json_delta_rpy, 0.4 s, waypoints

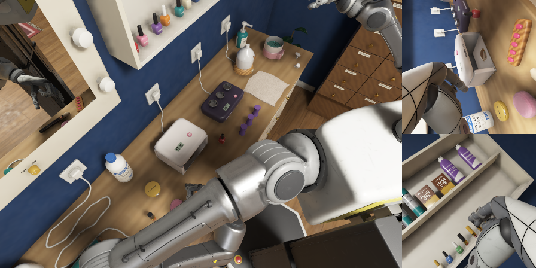R 627 -77 1388, 12 99 -3, 96 -11 24, 104, tips 9 -10 133, 25 112 135, 7 113 135, -11 113 131. L 138 432 955, 24 78 -58, -95 31 3, 62, tips 10 3 134, 16 -104 136, 6 -47 81, -11 -43 71. Camera -83 411 1788, 50 -9 -86, -18 -98 -1

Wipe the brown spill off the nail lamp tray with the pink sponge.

{"right": {"position": {"x": -0.2, "y": 0.0, "z": 0.1}, "rotation": {"roll": 0.0, "pitch": -0.1, "yaw": 0.0}}, "left": {"position": {"x": 3.6, "y": 12.3, "z": -69.1}, "rotation": {"roll": -0.1, "pitch": 0.0, "yaw": 0.0}, "grip": 0.39, "thumb": {"thumb_x": 0.3, "thumb_y": -18.9, "thumb_z": 1.0}, "index": {"index_x": 0.3, "index_y": 19.0, "index_z": 0.8}, "middle": {"middle_x": 0.0, "middle_y": 0.0, "middle_z": -3.0}, "ring": {"ring_x": 0.0, "ring_y": -1.0, "ring_z": -2.0}}}
